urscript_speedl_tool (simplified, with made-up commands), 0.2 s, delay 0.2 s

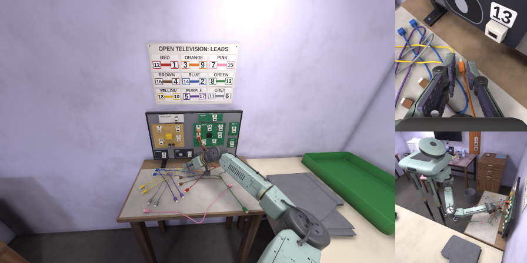R -57 537 599, -63 68 38, 66 21 72, 18. Base. Head -3 27. Camera 567, 0 45 89, 100 0 0

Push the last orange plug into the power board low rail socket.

speedl(in_tool([0.000, 0.000, 0.000, 0.00, 0.00, 0.00]), a=5)
rq_move(255)
set_base([0.000, 0.000, 0.00])
set_head([0.00, 0.00])
